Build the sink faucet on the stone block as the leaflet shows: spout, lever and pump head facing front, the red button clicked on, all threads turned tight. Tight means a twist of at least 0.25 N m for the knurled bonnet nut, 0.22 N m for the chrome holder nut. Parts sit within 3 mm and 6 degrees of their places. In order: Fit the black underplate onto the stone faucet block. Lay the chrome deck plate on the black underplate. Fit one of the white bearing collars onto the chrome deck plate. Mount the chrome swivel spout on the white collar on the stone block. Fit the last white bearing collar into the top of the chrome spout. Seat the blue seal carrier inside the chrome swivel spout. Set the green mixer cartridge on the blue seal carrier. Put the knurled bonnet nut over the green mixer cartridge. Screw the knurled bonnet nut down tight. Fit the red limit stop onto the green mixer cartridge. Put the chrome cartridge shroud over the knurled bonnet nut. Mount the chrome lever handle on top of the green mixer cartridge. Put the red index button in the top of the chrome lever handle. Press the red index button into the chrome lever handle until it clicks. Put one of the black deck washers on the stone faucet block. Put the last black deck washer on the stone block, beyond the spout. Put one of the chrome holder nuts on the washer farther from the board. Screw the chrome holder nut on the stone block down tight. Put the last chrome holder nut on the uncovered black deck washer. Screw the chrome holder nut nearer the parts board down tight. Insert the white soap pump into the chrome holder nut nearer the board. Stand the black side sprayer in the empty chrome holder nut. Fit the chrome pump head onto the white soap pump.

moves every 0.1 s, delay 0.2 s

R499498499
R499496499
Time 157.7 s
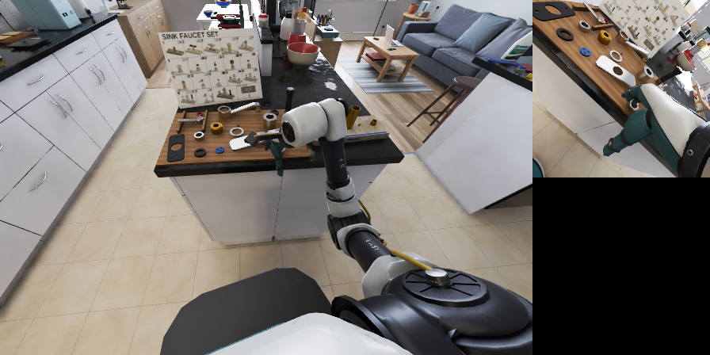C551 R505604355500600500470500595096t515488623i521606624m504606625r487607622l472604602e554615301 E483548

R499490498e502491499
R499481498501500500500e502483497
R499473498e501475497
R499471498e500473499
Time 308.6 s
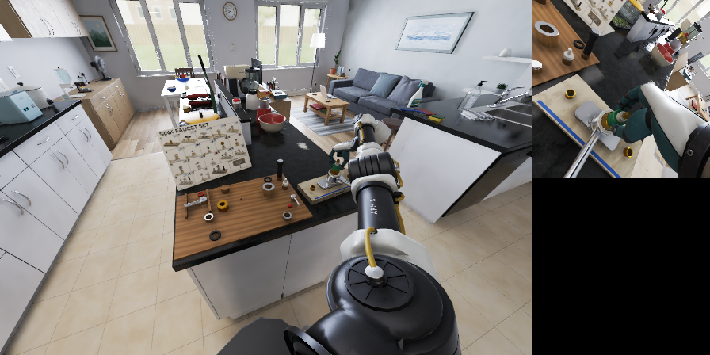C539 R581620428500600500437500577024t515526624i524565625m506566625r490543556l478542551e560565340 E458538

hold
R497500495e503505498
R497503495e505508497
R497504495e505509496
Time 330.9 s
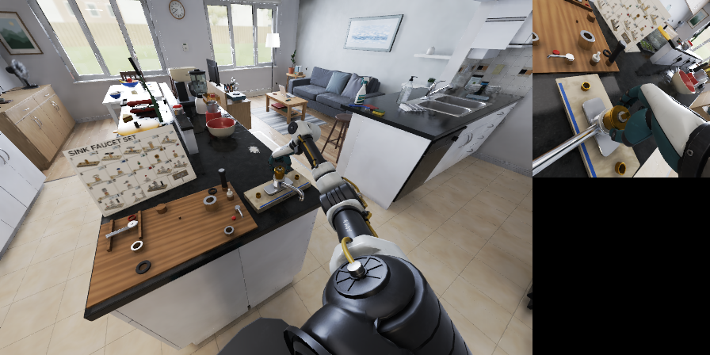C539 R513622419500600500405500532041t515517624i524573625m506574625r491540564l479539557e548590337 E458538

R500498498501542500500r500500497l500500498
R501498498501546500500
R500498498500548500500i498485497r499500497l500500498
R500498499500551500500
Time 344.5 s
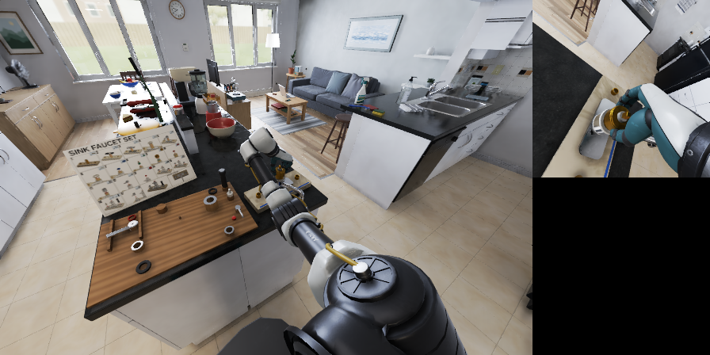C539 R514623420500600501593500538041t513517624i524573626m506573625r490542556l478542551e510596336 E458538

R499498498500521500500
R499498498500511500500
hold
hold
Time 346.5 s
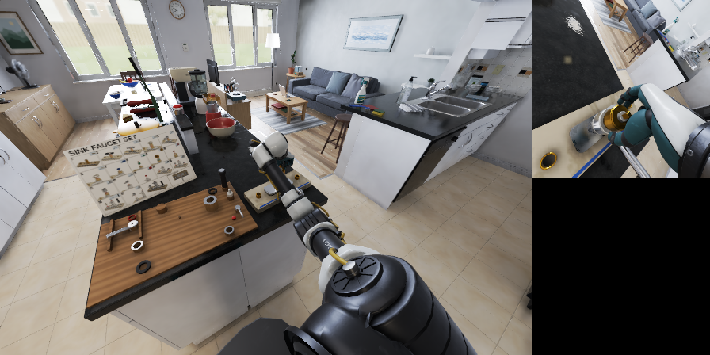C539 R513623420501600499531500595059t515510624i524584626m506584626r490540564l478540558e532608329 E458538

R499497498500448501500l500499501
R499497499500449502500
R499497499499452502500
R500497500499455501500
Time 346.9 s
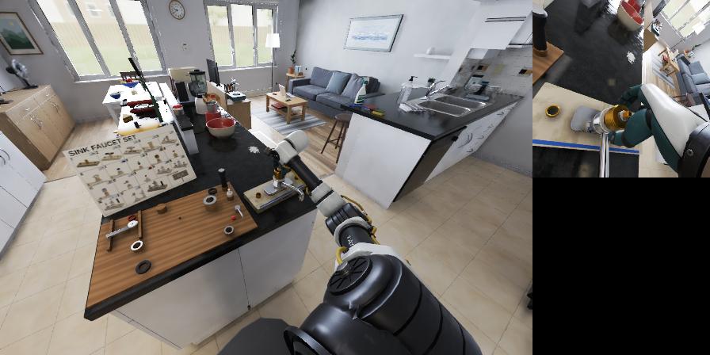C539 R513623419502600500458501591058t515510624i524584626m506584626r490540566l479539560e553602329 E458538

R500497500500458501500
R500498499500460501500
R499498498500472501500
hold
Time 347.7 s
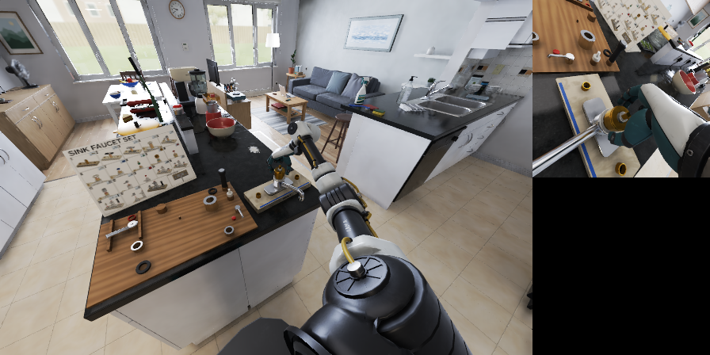C539 R513623419500600500405500532058t515510624i524584626m506584626r490540566l478539560e548590337 E458538

hold
Rt500505500i500496500m501495500
Rt500504500i500495500m501495500
Rt500504500i500495500m500495500
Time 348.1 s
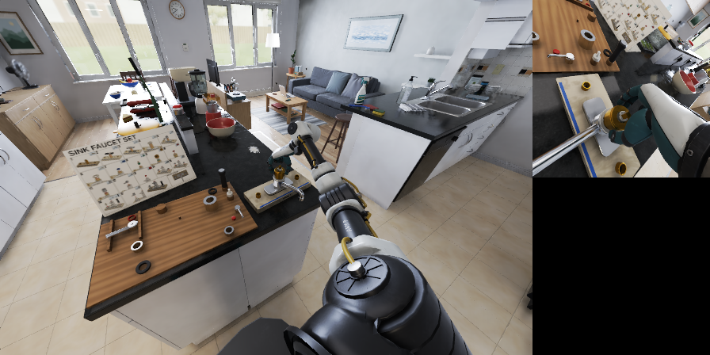C539 R513623419500600500405500532051t515514624i524580626m506580626r490540566l478539560e548590337 E458538

Rt500499500i500494500m500494500
Ri500494500m500494500
Rt500501500i500498500m500498500
Rt501514498i499495499m500495498r500500499l501500498
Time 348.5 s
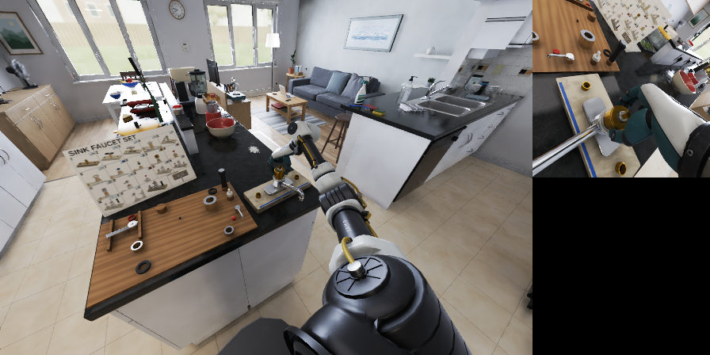C539 R513623419500600500405500532045t515514625i524575626m506575626r490540566l478539560e548590337 E458538

Rt502526495i499491497m499490496r500500497l501500497
R501498498500505500500t503531492i498487496m499487495
R501497498500518500500t502529493i499486497m499486495r500500497l501500497
R500497498500531500500t502530493i498485497m500485495r500500497
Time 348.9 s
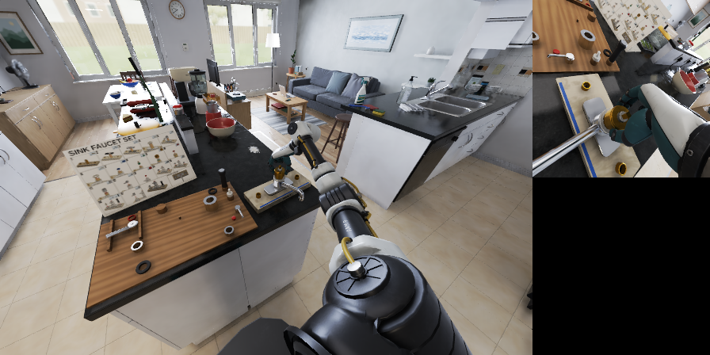C539 R513623419500600500405500532042t515517624i524573625m506574625r490540564l479539558e548590337 E458538

R500497498501540500500l501500497
R500497498501544500500r500500497
R500498498500547500500
R500498499500549500500r500501497l500501498
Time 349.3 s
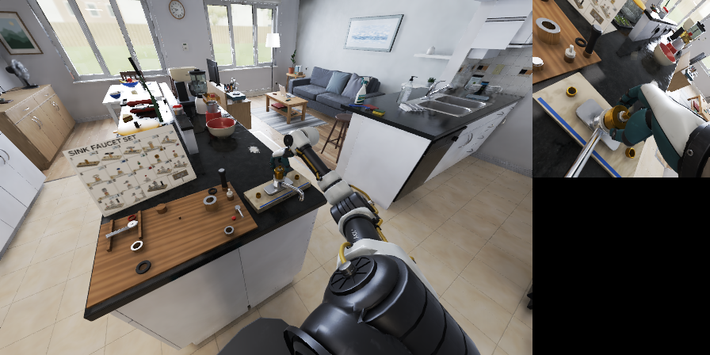C539 R513623419501600500435501576041t515517624i524574625m506574625r490540560l480539554e558596330 E458538

R500498499500552500500
R500497499500554500500
R500497499500555499500r500501498l500501499
R500498498500555499500
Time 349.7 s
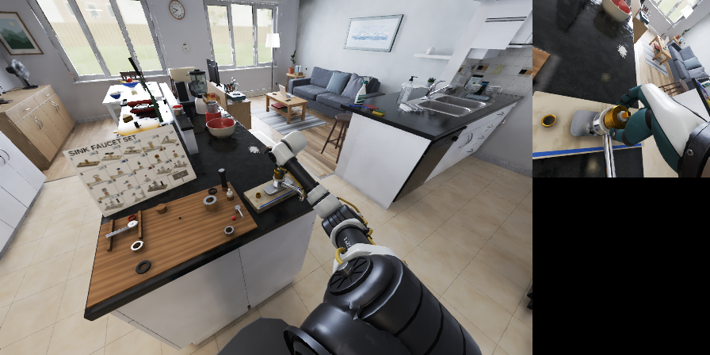C539 R513623420500600499490501600041t515517624i524573625m506574625r490541558l479540552e551603328 E458538

R500498498500555499500
R500497498500554499500t503530492r499501499l500501499
R500497498500552499500
R500497498499549499500
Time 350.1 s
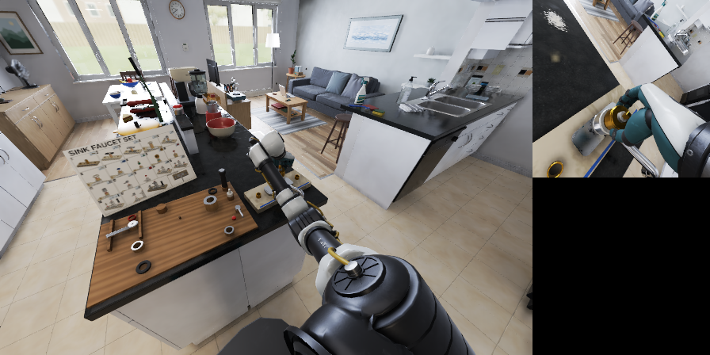C539 R514623420499600500569501572041t514517624i524573625m506574625r490542556l479541551e522606331 E458538

R499497498499543499500
R499497498500536499500
R499497498500531500500
R499497497500522500500
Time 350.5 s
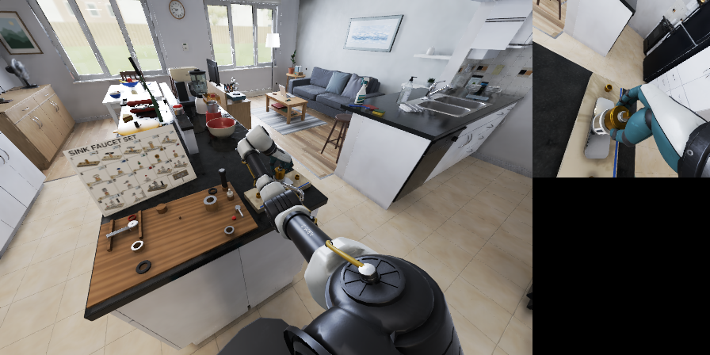C539 R514623420500600500597500525041t513517624i524573625m506574625r490542556l478542551e509595336 E458538

hold
Rt506529492r500501500
hold
hold
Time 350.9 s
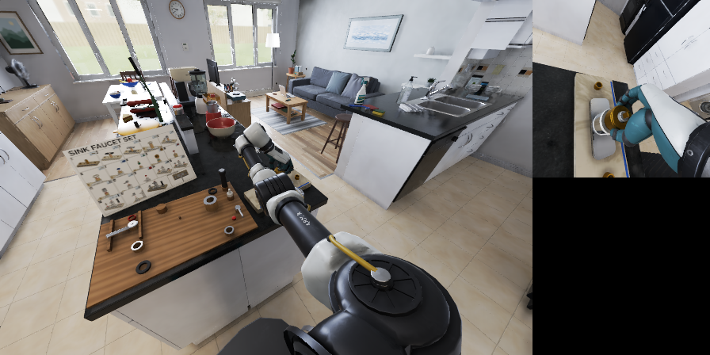C539 R514623419500600500600500500041t513517624i524573625m506574625r490542556l478542551e503583340 E458538

Rt503521496i499489498m500489497
Rt500506499i500497499m500497499
R500497498500499500500t499499500i500501500m500501500
R500497498500497500500t499497500i500503500m500503500
R500498499499487501500t500495500i500505500m500505500r500499500
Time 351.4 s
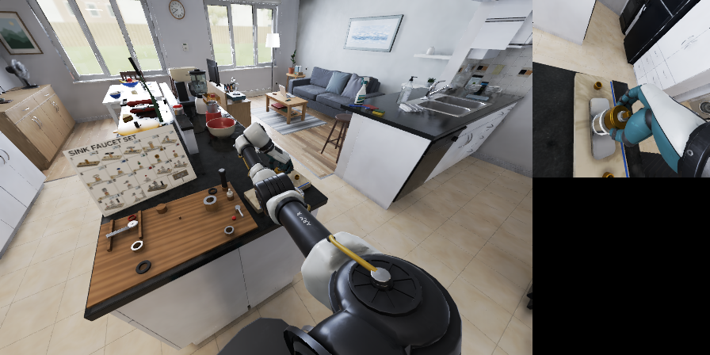C539 R513623419500600500600500500042t515517624i524574626m506575626r490543556l478542551e503583340 E458538

R500498498499477500500t500492500i500509500m500509500r500500503l500499501
R500499497500467500500t501495500i500507500m500507500r500499504l501498505
R500499497500460500500i500504500m500503500l500498504
R501498498500454500500t501501500r500498506
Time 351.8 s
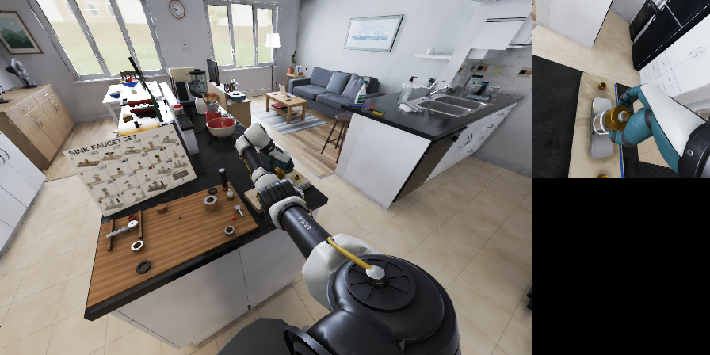C539 R514623420500600500599500516053t514512624i524580626m506581626r490542557l478541551e506590337 E458538

R500497499500451500500l501498503
R500498499500447501500r500499505l501499503
R499498499500446501500r500500502
R499498499500446501500r500500502
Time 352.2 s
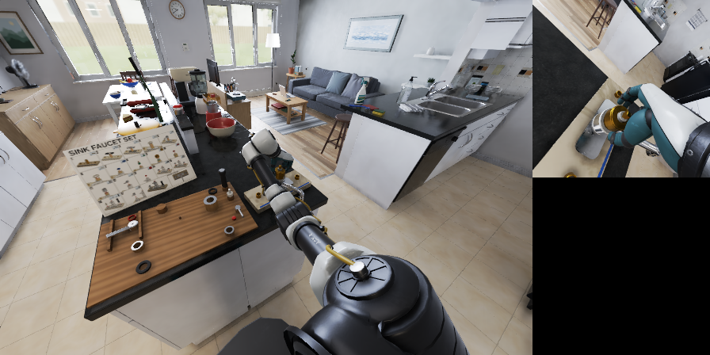C539 R514623420500600500571500570058t515510624i524584626m506584626r490540563l478539556e520605331 E458538

R499498499500446501500r500500501l500500501
R499497498500446501500
R499497498500447501500
R499497498500449501500l500501501
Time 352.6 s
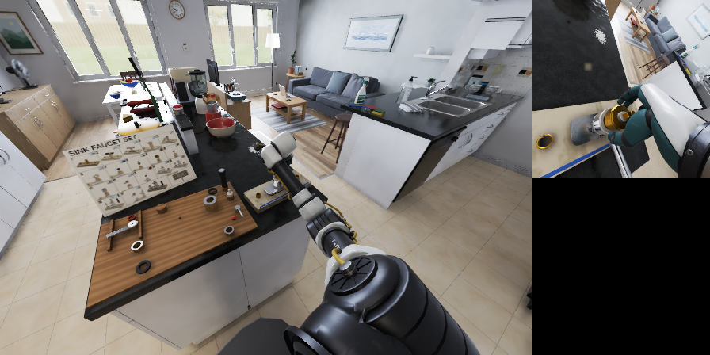C539 R513623420501600499503501600058t515510624i524584626m506584626r490540566l479538558e544607328 E458538

R500497499500453502500
R500497500499455502500
R500497500499457501500
R499498500500461501500
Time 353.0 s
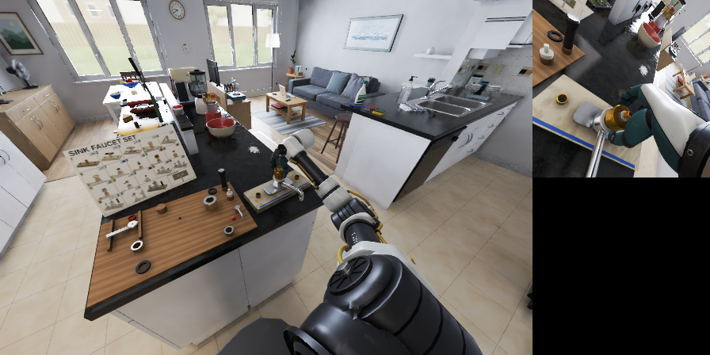C539 R512623419502600500437501577058t515510624i524584626m506584626r490540566l478539559e557597330 E458538

R499498499500472501500
R499498498500487501500
hold
hold
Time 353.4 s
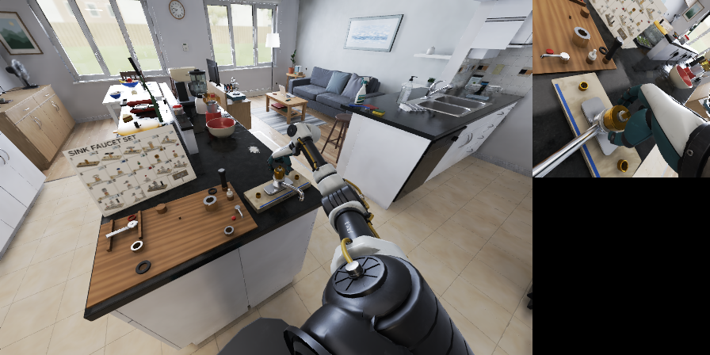C539 R513623419500600500406500535058t515510624i524584626m506584626r490540566l478539559e549591337 E458538

hold
hold
Rt500503500i500498500m500497500
Rt500505500i500495500m500495500
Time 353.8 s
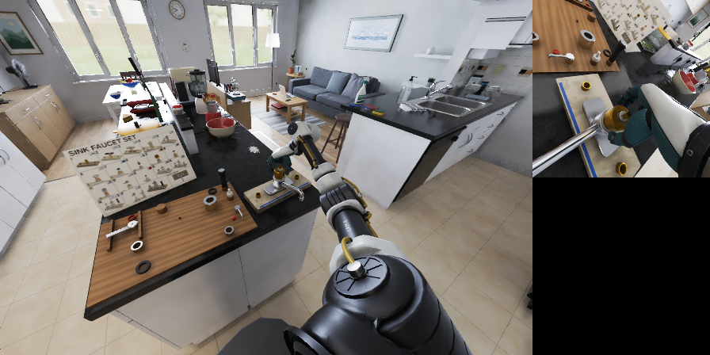C539 R513623419500600500405500532058t515510624i524584626m506584626r490540566l478539559e548591337 E458538

Rt500505500m500494500
Rt500504500i500495500m500494500
Rt500499500i500495500m500494500
Ri500494500m500494500
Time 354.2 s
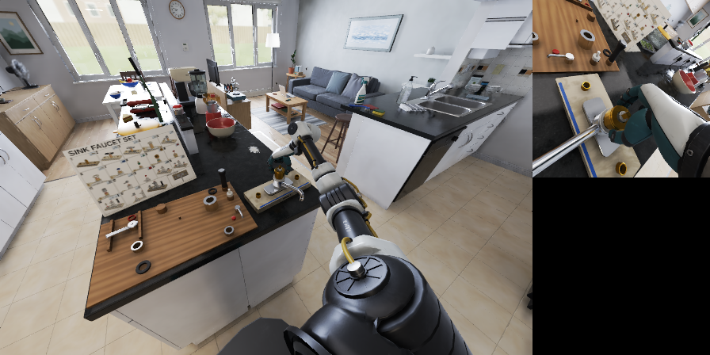C539 R513623419500600500405500532050t515514624i524579626m506578626r490540566l478539559e548591337 E458538

Ri500494500m500494500
Ri500494500m500499499
Rt500508499i499496499m500496498r500500499
Rt501520497i499492498m500491497r500500497l501500498
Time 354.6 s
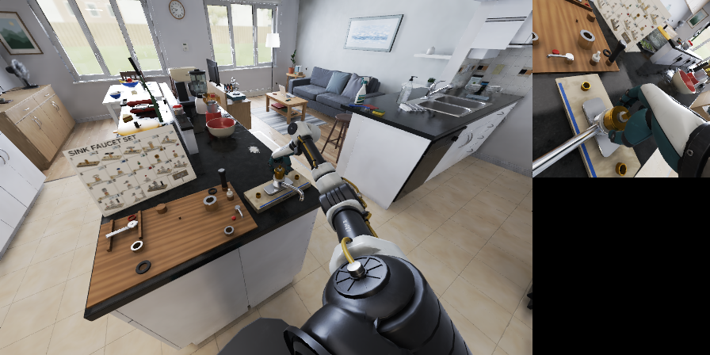C539 R512623419500600500405500532045t515512624i524573626m506573626r490540566l478539559e548591337 E458538

Rt502529494i498488497m499486496
R501497498500510500500t502529494i498486497m499485496r500500497l501500497
R501498498500525499500t503529493i498484496m499484495r500500497
R501498498500537499500m500484495r500500497l501500498
R500498498501543500500r500500497l500500498
